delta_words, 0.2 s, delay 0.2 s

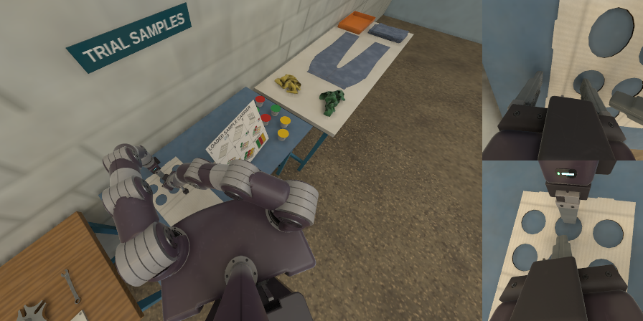R -426 877 336, -61 75 26, 39 0 92, 0. L -501 899 406, 1 100 -1, 74 -1 -67, 76. Base. Camera 919, 0 88 48, 100 0 0

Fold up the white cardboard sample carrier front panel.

R left 1 down 10 near 1 tipaway 0 L left 1 down 8 tipaway 0 B500500500
